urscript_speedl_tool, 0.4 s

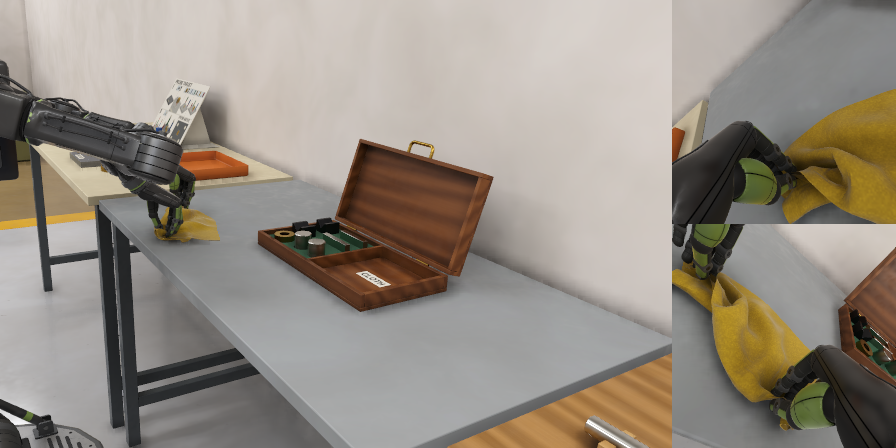R -411 506 1526, 1 100 0, 88 -1 48, 0, tips 18 40 125, 23 53 126, 4 52 125, -13 47 121, -27 49 109. L -416 495 1738, 0 100 -1, -84 -1 -55, 0, tips 15 -41 125, 22 -53 127, 3 -49 126, -13 -47 122, -28 -49 109. Base. Camera 522, 1 29 96, 100 -4 0

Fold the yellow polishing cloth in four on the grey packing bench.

speedl(in_tool([0.000, 0.001, -0.017, 0.00, 0.00, 0.00]), a=5) # right
rq_move(255) # right
set_thumb([0.000, 0.000, 0.000]) # right
set_index([0.000, 0.000, 0.000]) # right
set_middle([0.000, 0.000, 0.000]) # right
set_ring([0.000, 0.000, 0.000]) # right
set_little([0.000, 0.000, 0.000]) # right
speedl(in_tool([0.000, 0.001, -0.017, 0.00, 0.00, 0.00]), a=5) # left
rq_move(254) # left
set_thumb([0.000, 0.000, 0.000]) # left
set_index([0.000, 0.000, 0.000]) # left
set_middle([0.000, 0.000, 0.000]) # left
set_ring([0.000, 0.000, 0.000]) # left
set_little([0.000, 0.000, 0.000]) # left
set_base([0.000, 0.000, 0.000])
